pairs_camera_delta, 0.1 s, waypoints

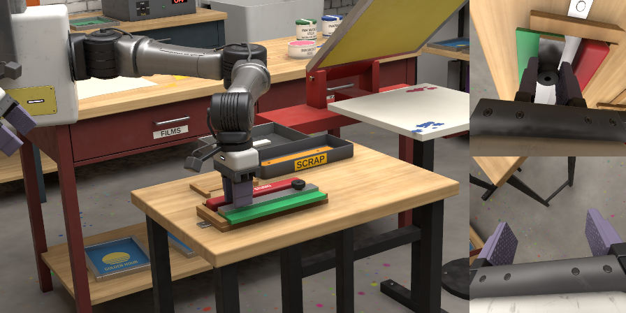R -411 -40 1494, 68 68 28, -2 40 -92, 94. L 7 79 1525, 6 95 32, -46 -25 85, 26. Camera 608, -6 -95 -32

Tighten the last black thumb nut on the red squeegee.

R: position x=+0 y=+0 z=+0 rotation rx=+0.0 ry=+0.1 rz=+0.0 | L: position x=+0 y=+0 z=+1 rotation rx=+2.2 ry=+26.3 rz=+9.1 grip=-11
